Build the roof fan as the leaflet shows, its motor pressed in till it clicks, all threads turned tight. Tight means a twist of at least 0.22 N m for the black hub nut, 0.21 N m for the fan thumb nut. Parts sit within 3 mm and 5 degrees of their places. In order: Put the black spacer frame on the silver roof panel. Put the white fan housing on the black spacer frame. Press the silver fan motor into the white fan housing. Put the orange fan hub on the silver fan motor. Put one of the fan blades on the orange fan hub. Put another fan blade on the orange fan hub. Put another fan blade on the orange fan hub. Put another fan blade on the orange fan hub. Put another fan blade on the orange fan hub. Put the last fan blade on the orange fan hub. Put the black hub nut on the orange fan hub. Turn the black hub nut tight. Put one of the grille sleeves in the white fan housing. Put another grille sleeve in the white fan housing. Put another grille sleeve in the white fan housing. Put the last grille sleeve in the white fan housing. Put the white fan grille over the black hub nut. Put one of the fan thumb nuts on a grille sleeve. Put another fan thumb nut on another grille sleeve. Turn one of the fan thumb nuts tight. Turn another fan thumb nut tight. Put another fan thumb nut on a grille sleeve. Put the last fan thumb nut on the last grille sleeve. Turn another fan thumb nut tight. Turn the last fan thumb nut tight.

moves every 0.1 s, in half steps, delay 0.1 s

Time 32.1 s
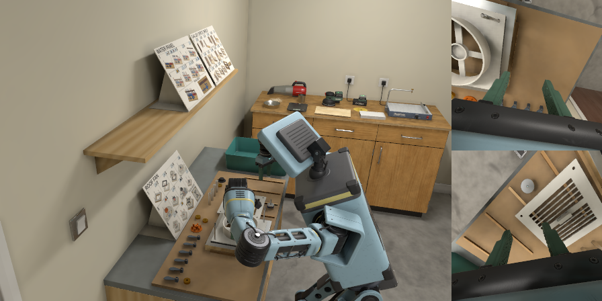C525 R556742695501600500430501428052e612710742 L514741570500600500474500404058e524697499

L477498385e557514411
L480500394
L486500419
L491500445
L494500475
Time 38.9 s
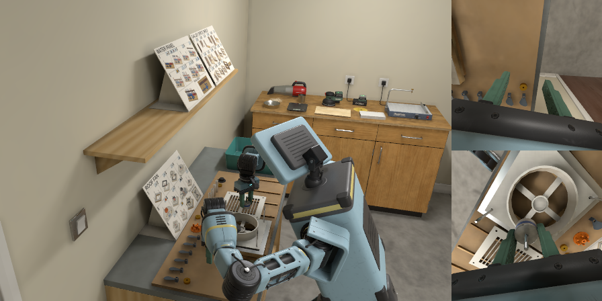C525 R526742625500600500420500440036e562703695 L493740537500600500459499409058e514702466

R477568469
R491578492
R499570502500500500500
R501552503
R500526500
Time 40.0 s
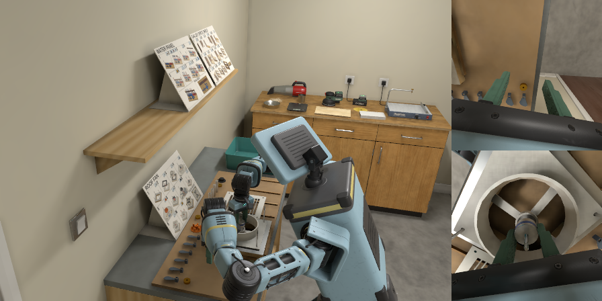C525 R522761619500600500420500440036e556714688 L493740537500600500459500409058e514702466

R500510500
R500510500
R500510500
R500510500
R500510500
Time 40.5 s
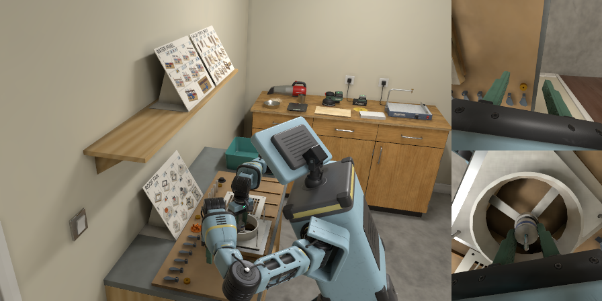C525 R522764619500600500420500440036e556715688 L493740537500600500459500409058e514702466

R500510500
R500510500
R500510500
R499510502
R499508502
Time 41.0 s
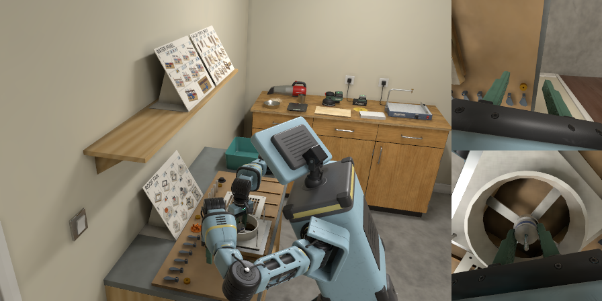C525 R522767619500600500420500440036e556717688 L493740537500600500459500409058e514702466

hold
R500500500
hold
hold
hold
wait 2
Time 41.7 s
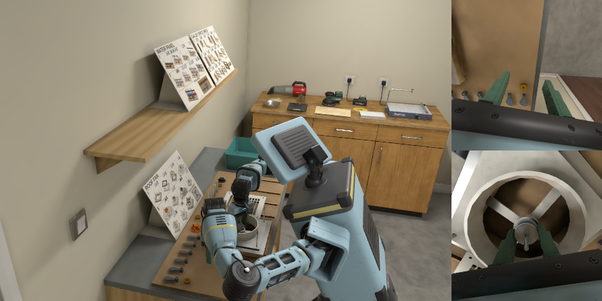C525 R522767619500600500420500440036e556717688 L493740537500600500459500409058e514702466

R501504503
R501508503
R501514503
R501518503
R501520503
R501520503
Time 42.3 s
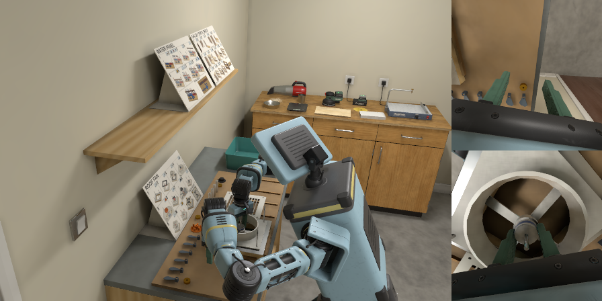C525 R522767619500600500420500440036e556717688 L493740537499600500459500409058e514702466

hold
hold
hold
R501522503
hold
hold
R499500502500500500500
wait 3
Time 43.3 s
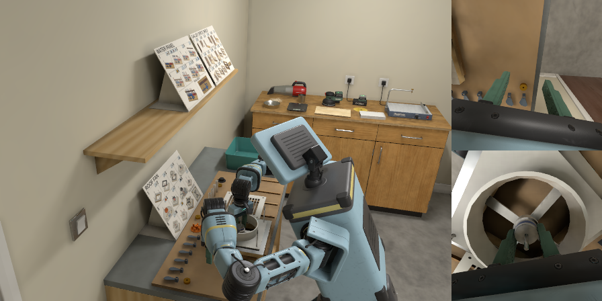C525 R521767619500600500420500440036e556718688 L493740537500600500459500409058e514702466

hold
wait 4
R500500500500500500516
hold
hold
hold
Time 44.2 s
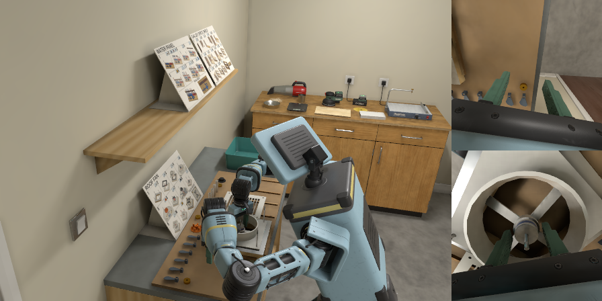C525 R521767619500600500420500440052e556717688 L493740537500600500459500409058e514702466

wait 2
R502490501
R502476501
R500444500
R493414500498498499508
R467408508498490499500
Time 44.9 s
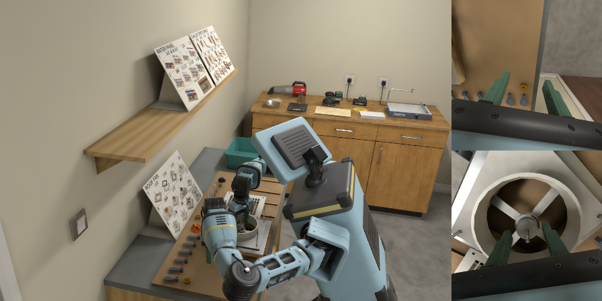C525 R521761620500600500420500440052e555715688 L493740537500600500459500409058e514702466

R437422518500482500500
R412454526500472500500
R394486531500466500500e478486468
R386504533502464501500e475494461
R386512533501464503500e468498450
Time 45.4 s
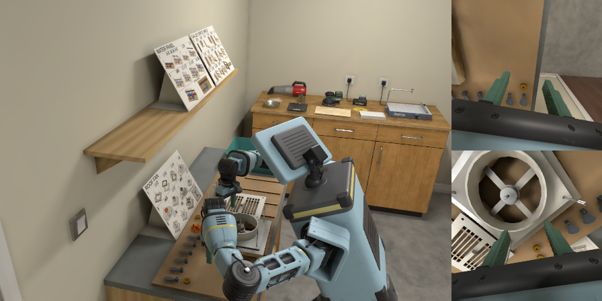C525 R503745624501600499433500425060e551706683 L493740537500600500459499409058e514702466

R392532530501462503500e470508449
R402552529502462504500e470516446
R419572525502464504500e475530452
R436576520501468503500e479532454
R457566513501476503500
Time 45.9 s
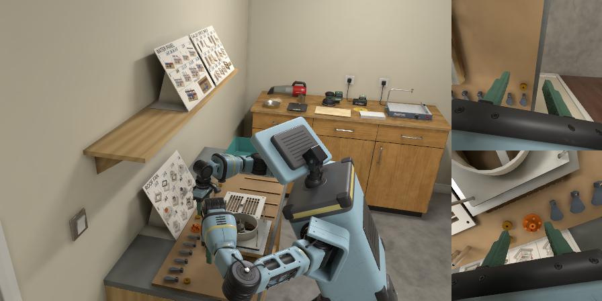C525 R477755632501600499462500407060e543709669 L493740537499600500459499409058e514702466

R471546508502484504500
R486526503
hold
R499502502500500500500
hold
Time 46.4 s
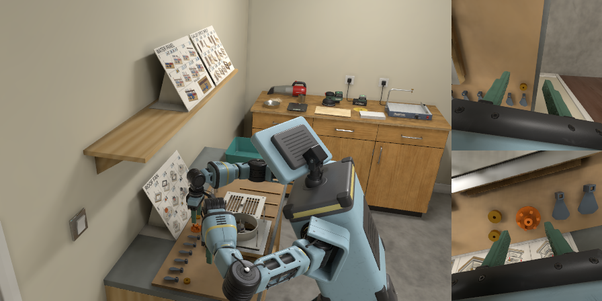C525 R470765633500600500475500403060e541714663 L493740537500600500459499409058e514702466

hold
R500516496
R501534494502498501500
R501546494
R499546497
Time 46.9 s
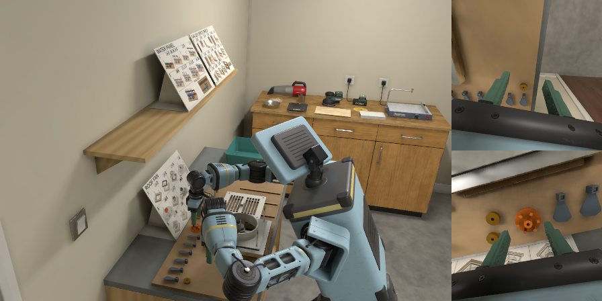C525 R470769633500600500475500403060e541716662 L493740537500600500459500409058e514702465

R500542500
R500536500
R500522500
hold
hold
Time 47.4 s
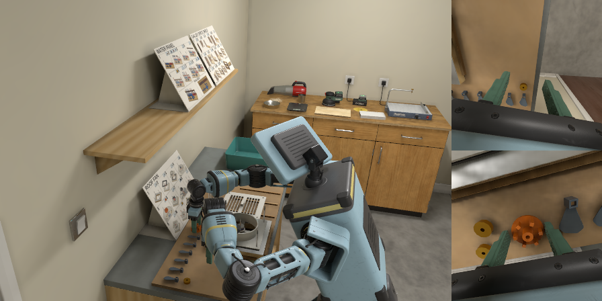C525 R470779633500600500475500403060e541721662 L493740537500600500459500409058e514702465

R501500498500500500460
R500500500500500500460
R500500500500500500460
R500500500500500500490
R500500500500500500490
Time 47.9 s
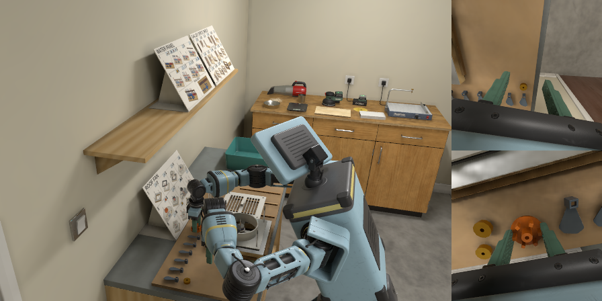C525 R470779632500600500475500403046e541721662 L493740537500600500459500409058e514702465

R500500500500500500490
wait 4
R500478500
R503454499
R512428496500498500500e506458520
R526408492500496500500
R540396489498492499500
